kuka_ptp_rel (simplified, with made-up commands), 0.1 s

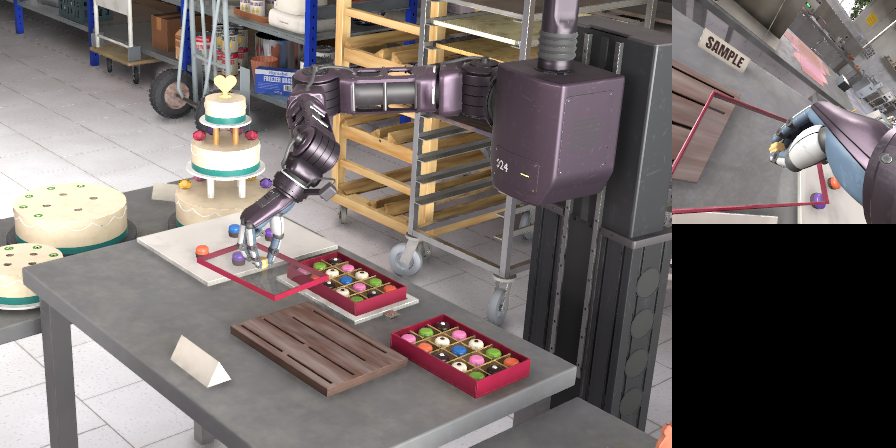R joints 86 39 -95 104 48 -75 83, 563 -109 78, 2 2 -100, 99 -17 2, 9, tips 13 26 105, 21 47 106, 5 49 105, -9 35 47, -18 35 43. Torso joints 642. Base. Camera 1372 1408 828, -49 -79 -37, -85 52 3

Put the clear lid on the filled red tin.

PTP_REL {A1 0.41, A2 0.23, A3 -0.96, A4 5.16, A5 -0.85, A6 -3.15, A7 5.05}
GRIP(0.0)
